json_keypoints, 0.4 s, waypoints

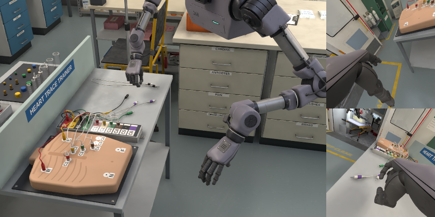R 185 -382 67, -3 23 -97, 79 60 12, 12, tips 15 28 108, 23 65 110, 5 44 74, -11 40 66, -27 38 59. L 329 382 140, 0 0 -100, -100 0 0, 96, tips 15 12 123, 26 -105 124, 5 -106 125, -16 -106 122, -40 -102 103. Base. Camera 1007 1070 1044, -46 -69 -56, -83 56 -1
{"right": {"points": [188.6, -410.5, 183.7, 171.9, -392.0, 65.3, 197.2, -372.9, 69.0], "thumb": [15.1, 27.7, 108.1], "index": [22.5, 65.2, 109.6], "middle": [5.0, 43.9, 74.3], "ring": [-11.3, 39.9, 66.4], "little": [-27.1, 37.7, 59.1]}, "left": {"points": [329.0, 382.5, 260.3, 271.0, 382.3, 140.3, 387.0, 382.3, 140.3], "thumb": [15.0, 12.0, 123.1], "index": [25.9, -105.4, 124.4], "middle": [5.0, -106.2, 125.3], "ring": [-16.1, -106.3, 121.7], "little": [-39.7, -102.0, 103.2]}, "base": [0.0, 0.0, 0.000]}

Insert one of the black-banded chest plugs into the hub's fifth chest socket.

{"right": {"points": [118.8, -496.9, 131.8, 72.1, -454.9, 28.4, 101.2, -442.6, 25.1], "thumb": [15.2, 27.5, 108.1], "index": [22.7, 64.8, 109.5], "middle": [5.0, 44.0, 74.6], "ring": [-11.5, 39.9, 65.9], "little": [-27.5, 38.3, 59.0]}, "left": {"points": [328.6, 382.9, 260.4, 270.6, 382.9, 140.4, 386.6, 382.9, 140.4]}, "base": [0.1, 0.0, 0.000]}
